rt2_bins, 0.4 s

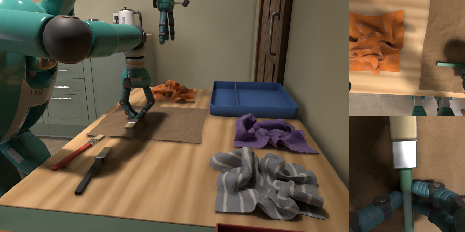R 453 -2 24, 0 0 -100, -100 1 0, 9, tips 0 -13 144, 12 13 146, -12 13 146. L 509 201 242, 0 0 -100, 0 -100 0, 126, tips 0 75 145, 12 -74 147, -12 -74 147. Base. Camera 710 -861 318, -15 93 -32, 99 16 -1

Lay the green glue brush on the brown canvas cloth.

0 128 128 127 128 128 128 255 128 127 129 128 127 128 128 127 128 128 128 128 128 128 128 0 128 128 128 128 128 128 128 128 128 128 128 128
